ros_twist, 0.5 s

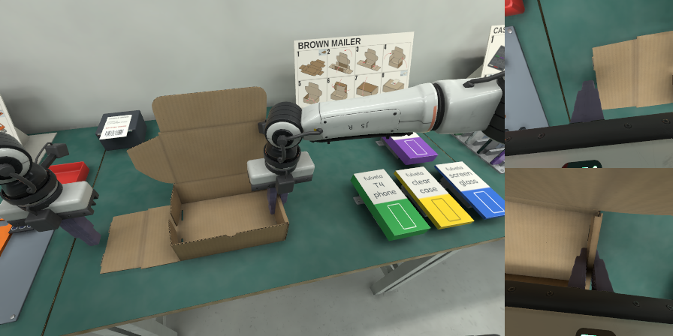R 448 -111 27, 1 -2 -100, 7 -100 2, 9. L 419 316 33, 0 0 -100, 6 -100 0, 0. Base. Camera 147 -10 518, 67 -9 -74, -13 -99 0

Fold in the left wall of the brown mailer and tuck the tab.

right_twist: {linear: {x: 0.000, y: 0.000, z: 0.000}, angular: {x: 0.00, y: 0.00, z: 0.00}}
right_gripper: {position: 0.000}
left_twist: {linear: {x: -0.003, y: -0.011, z: -0.039}, angular: {x: 0.00, y: 0.00, z: 0.00}}
left_gripper: {position: 0.000}
cmd_vel: {linear: {x: 0.000, y: 0.000}, angular: {z: 0.000}}
